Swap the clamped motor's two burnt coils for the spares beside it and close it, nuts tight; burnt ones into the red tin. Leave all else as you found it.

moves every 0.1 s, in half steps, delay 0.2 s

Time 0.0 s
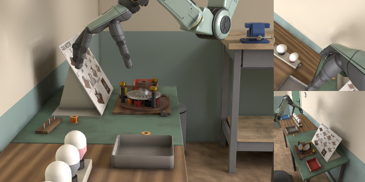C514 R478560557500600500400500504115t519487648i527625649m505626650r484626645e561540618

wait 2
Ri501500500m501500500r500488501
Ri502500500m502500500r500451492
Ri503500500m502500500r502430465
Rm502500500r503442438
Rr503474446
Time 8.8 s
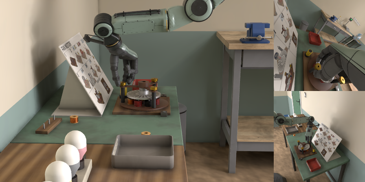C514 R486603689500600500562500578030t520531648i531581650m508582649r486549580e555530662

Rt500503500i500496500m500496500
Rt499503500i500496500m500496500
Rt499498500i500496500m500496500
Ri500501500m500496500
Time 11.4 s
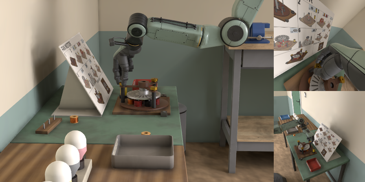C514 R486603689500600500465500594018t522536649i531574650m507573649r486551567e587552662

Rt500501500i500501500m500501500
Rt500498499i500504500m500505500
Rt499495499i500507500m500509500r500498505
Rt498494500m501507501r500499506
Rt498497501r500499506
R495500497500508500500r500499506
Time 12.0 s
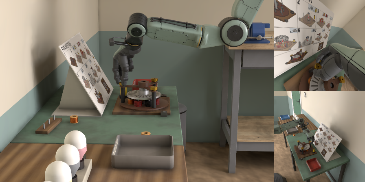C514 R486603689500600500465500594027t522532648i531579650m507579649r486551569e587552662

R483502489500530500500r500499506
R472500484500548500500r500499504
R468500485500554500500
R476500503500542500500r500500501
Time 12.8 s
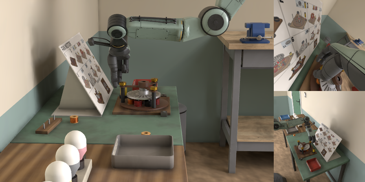C514 R480604690500600500505500600034t520529649i531582650m508583650r486549579e569542661

R555502470t494505499
R514500450t495508498
R460500466t499502499
R422504490
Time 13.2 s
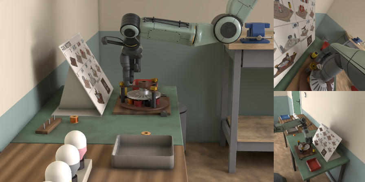C514 R492603690499600500505500600035t520528649i531582650m508583650r486549580e581549661

R427502514t501499501i500495500
R466498542
R520498543
R564496519i500501500
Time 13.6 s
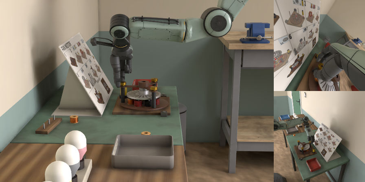C514 R481604687500600500505500600034t519530648i531583650m508585650r486549580e570542660

R577498495
R552502468t493504499
R506502452t496506499
R456502467t499501499
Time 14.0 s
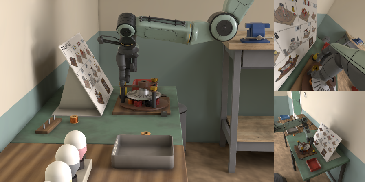C514 R490603692499600500505500600038t522525650i531583650m508583650r486549580e579548661

R421502493i500499500
R432502519t501500500i500494499
R471498543t501500500
R526498541
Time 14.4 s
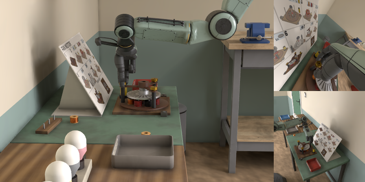C514 R484603686500600501506499600037t519530648i531585650m507587651r486549580e572544659

R567496518i500501500
R576498492
R550502465502500498500t492505499
R502502452t496505499
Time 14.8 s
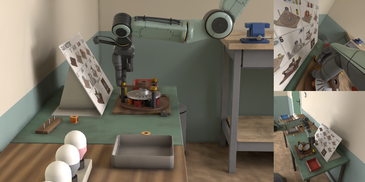C514 R486603692499600499505501600038t526525649i531582650m508583650r486549580e576546662

R450502470t499501500
R419502495t501500500i500499500
R435502522i500494499
R475498544
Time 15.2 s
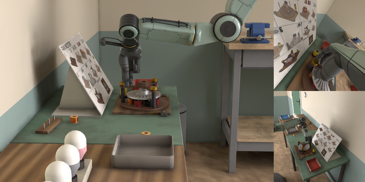C514 R488603686500600501505499600036t518530648i531588650m508582650r486549580e577547659

R531498538
R571496515
R574500490
R547502463t493506499i500501500
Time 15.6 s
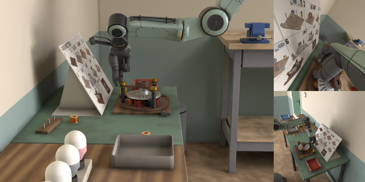C514 R483603692501600500505500600034t520529648i531582650m508583650r486549580e572544662

R496500454t497505500
R445502471t499501500
R420502497i500499500
R440502524t501500500i500494500
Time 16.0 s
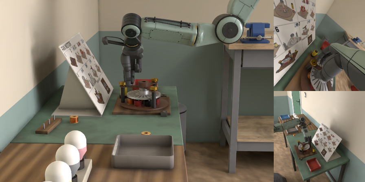C514 R491603686499600500505500600034t519530648i531584650m508582650r486549580e580549659

R479498546t501500500i500498500
R535498537
R574496512
R573500486
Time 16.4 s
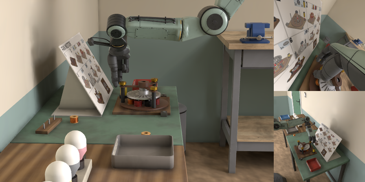C514 R480604691501600500505500600033t519530649i531582650m508583650r486549580e569542661

R542504460t493506499
R490502455
R442502476
R418500500
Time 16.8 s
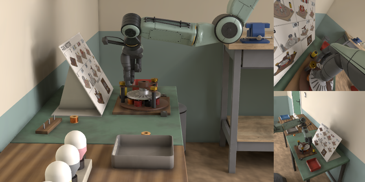C514 R492603687499600500505500600034t519529649i531582650m508583650r486549580e580549659

R444500527
R486498546
R538498535
R576496510
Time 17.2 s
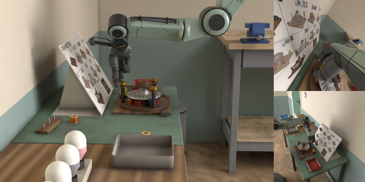C514 R480603688501600500505500600034t519530649i531583650m508584650r486549580e569542660

R571500499
R541502501t494507499
hold
Rt500501500
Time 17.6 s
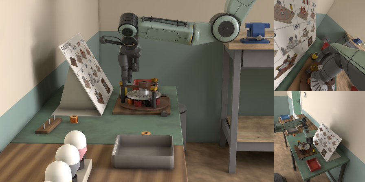C514 R491603692500600500505500600036t520527649i531583650m508583650r486549580e580549662

hold
hold
hold
hold
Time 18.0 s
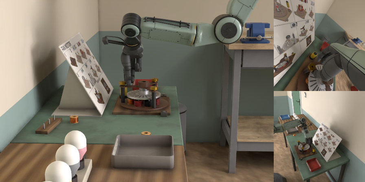C514 R492603693500600500505500600033t519530649i531583650m508583650r486549580e582550662

hold
hold
R499500469
R492500446
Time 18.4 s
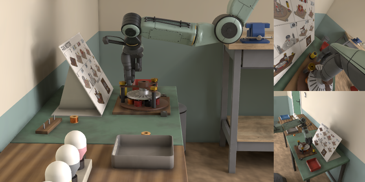C514 R493603692500600500505500600033t519530649i531583650m508583650r486549580e581550662

R459500462
R424500490
R428500516i500494499
R462500543
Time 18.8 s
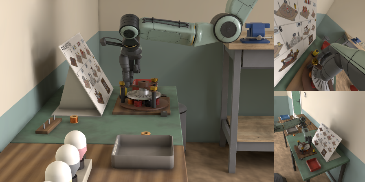C514 R490603686500600501505499600036t519530649i531588651m508582650r486549580e578547659

R520500543
R568496520
R581496495
R552500466
